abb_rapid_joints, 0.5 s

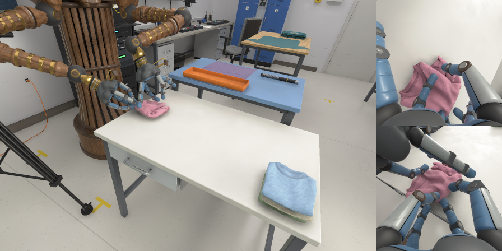R joints 56 87 -113 115 -130 14 -9, 717 -67 744, 48 70 -53, 27 -69 -67, 0, tips 0 -10 178, 45 0 179, 2 10 178, -48 0 179. L joints 24 94 -103 104 58 -84 -75, 768 61 770, 51 20 -84, 79 27 55, 22, tips 0 21 179, 146 0 158, 0 -21 178, -144 0 159. Torso joints 109. Base. Camera 1556 -417 1231, -62 54 -57, 63 78 6
T_ROB_R: MoveAbsJ [55.8,86.7,-113.4,115.2,-130.2,13.7,-8.8], vmax, fine, tool0;
T_ROB_R: g_MoveTo 0.1;
T_ROB_R: Set_thumb [0.0,-9.7,177.6];
T_ROB_R: Set_index [45.0,0.1,178.7];
T_ROB_R: Set_middle [2.1,10.0,177.9];
T_ROB_R: Set_ring [-47.6,0.1,179.4];
T_ROB_L: MoveAbsJ [24.5,94.3,-103.5,104.3,57.7,-84.0,-75.2], vmax, fine, tool0;
T_ROB_L: g_MoveTo 22.2;
T_ROB_L: Set_thumb [0.0,21.0,178.8];
T_ROB_L: Set_index [145.9,0.1,157.5];
T_ROB_L: Set_middle [0.2,-20.8,178.5];
T_ROB_L: Set_ring [-143.9,-0.2,159.5];
Set_torso [108.8];
Set_base [0.0,0.0,0.0];

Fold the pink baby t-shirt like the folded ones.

T_ROB_R: MoveAbsJ [56.0,86.7,-113.4,115.2,-130.2,13.7,-8.8], vmax, fine, tool0;
T_ROB_R: g_MoveTo 0.5;
T_ROB_R: Set_thumb [0.0,14.4,161.3];
T_ROB_R: Set_index [45.7,0.1,179.4];
T_ROB_R: Set_middle [-0.3,-24.1,151.3];
T_ROB_R: Set_ring [-47.5,0.1,179.3];
T_ROB_L: MoveAbsJ [27.3,93.5,-98.1,101.1,69.1,-83.9,-81.8], vmax, fine, tool0;
T_ROB_L: g_MoveTo 22.4;
T_ROB_L: Set_thumb [0.0,20.9,178.8];
T_ROB_L: Set_index [146.8,0.1,157.4];
T_ROB_L: Set_middle [0.2,-20.6,179.2];
T_ROB_L: Set_ring [-145.9,-0.2,157.9];
Set_base [-0.1,0.1,0.0];
